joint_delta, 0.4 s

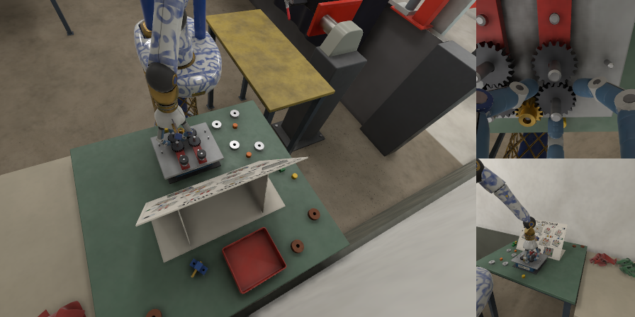R joints -7 27 -30 120 22 38 82, 432 -125 76, 0 0 -100, -50 -87 0, 42, tips 0 -29 146, 25 15 147, -26 15 146. Torso joints 575. Base. Camera 914 -191 725, -42 31 -85, 42 90 12

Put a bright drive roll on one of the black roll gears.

R470456478498463539524510t500494500i504502500m496502500 B500500500
